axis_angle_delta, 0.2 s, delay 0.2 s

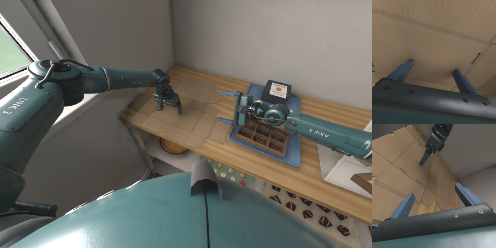R 550 -99 954, 55 73 -41, 53 7 85, 100. L 612 141 857, 22 -8 -97, 34 94 0, 100. Base. Head 6 50. Camera 106 8 1354, 64 7 -77, 10 -99 0

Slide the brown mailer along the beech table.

right position: 0.0 0.0 0.0; rotation: 0.75 0.64 -0.18 0.1
left position: -4.6 1.6 -0.4; rotation: 0.20 0.97 0.12 0.6
base: 0.0 0.0 0.0
